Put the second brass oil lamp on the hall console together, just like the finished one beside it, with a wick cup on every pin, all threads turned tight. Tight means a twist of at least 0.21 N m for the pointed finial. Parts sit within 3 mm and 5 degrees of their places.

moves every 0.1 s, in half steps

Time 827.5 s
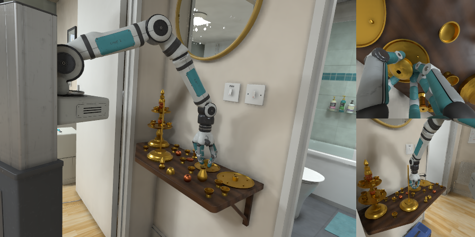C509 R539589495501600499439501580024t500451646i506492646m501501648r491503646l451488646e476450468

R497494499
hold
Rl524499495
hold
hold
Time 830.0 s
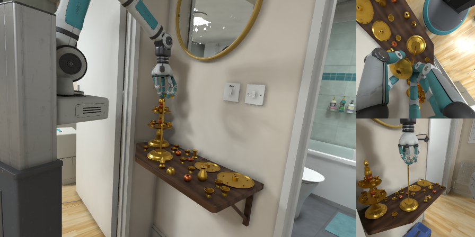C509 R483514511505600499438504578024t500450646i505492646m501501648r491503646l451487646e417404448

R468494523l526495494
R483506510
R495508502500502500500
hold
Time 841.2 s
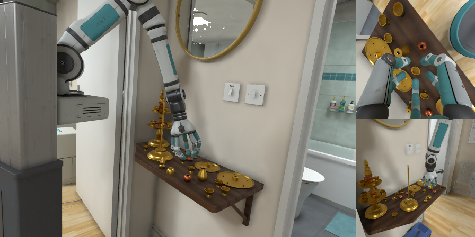C509 R519572465530594486448528581048t500467646i531490646m519526646r481526646l469490646e457423455

R567502459497502493500r499501500
R545508474
R526512484498500496500
R512506493
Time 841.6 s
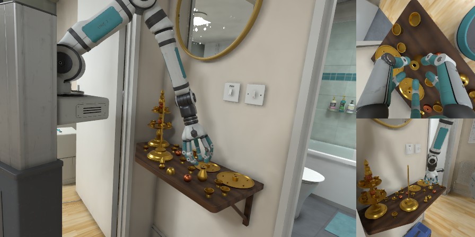C509 R532574457533593485450531581050t500467647i531490646m519527646r480527646l469490646e463427453

hold
hold
hold
hold
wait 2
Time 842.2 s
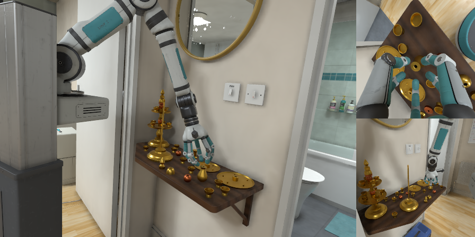C509 R533574457534593484450532581050t500467647i531490646m519527646r480527646l469490646e463427453

hold
R498498501
hold
R497498499
hold
R497500499
R500514500
R502528499
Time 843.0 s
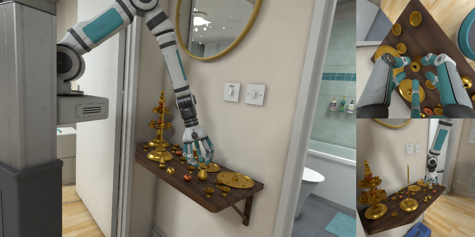C509 R532575457534593484450532581050t500467647i531490646m519527646r480527646l469490646e464428453

R504536498
R505540498
R505542498
R503538497t500502500i499500500m499499500r501499500l501500500
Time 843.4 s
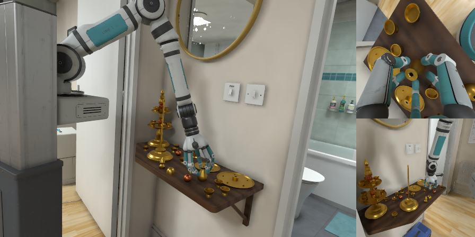C509 R534585457534593484450532581050t500467647i531490646m519527647r480527646l469490646e470434454

R503530497t500505500i496501500m497496500r503496500l504501500
R501520497
R499510498t500505500i496501500m497496500r503496500l504501500
Rt500505500i496501500m497496500r503496500l504501500
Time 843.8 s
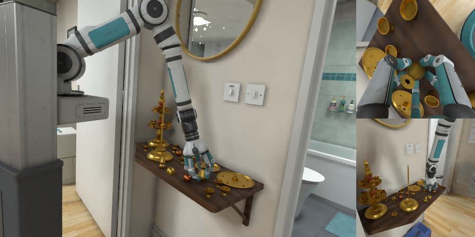C509 R534589457534593484450532581041t500472647i527491646m516523647r483523646l472491646e473438455

Rt500500499i496501500m497496500r503496500l504501500
Rt500499499i496502500m500499500r500499500l504501500
Ri501500500m500500499r500500499l501500500
Rt500513496i487505494m491487493r509488493l513505494
Rt500523489i473509483m482475482r518476483l527509483
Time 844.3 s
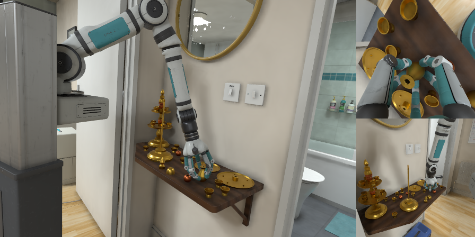C509 R534589457534593484450532581037t500473646i525492646m515521646r485521646l475492646e473438455

Rt500530483i464512474m477468473r523469474l536512474
hold
Ri466512476
Rr521469475
Rt500527484l534510475
hold
R498494501
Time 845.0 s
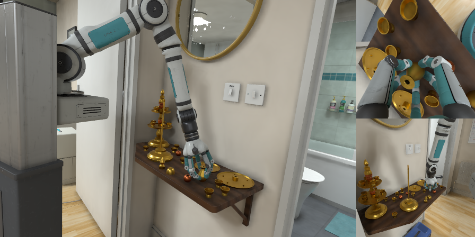C509 R534589457534593484450532581034t500474646i523491645m514520646r486521645l476492646e473438455

R493476505
R487452510
R473428527
R456414544500502500500i467513476r520469475
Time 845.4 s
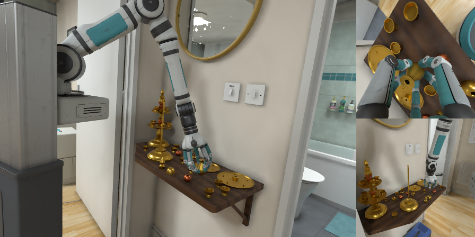C509 R532581460534593484450532581034t500474646i523491645m514520646r486521645l476492646e467432456

R449408553
R449410553
R450412555
R450412555
